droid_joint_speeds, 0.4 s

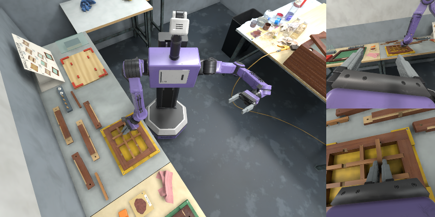R joints 143 -1 4 132 61 49 151, 438 -348 54, 37 -60 -71, -85 -52 0, 13. L joints 139 121 66 120 -8 -79 128, 392 349 344, 47 -88 -7, -85 -43 -30, 94. Torso joints 696. Base. Camera 834 -123 1179, -46 4 -89, 3 100 3

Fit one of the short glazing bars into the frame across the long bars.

[-0.14, 0.02, -0.02, -0.05, -0.12, 0.01, 0.11, 1.00, 0.00, -0.01, -0.01, 0.00, -0.01, 0.01, 0.00, 0.00, 0.000, 0.000, 0.000, 0.000]
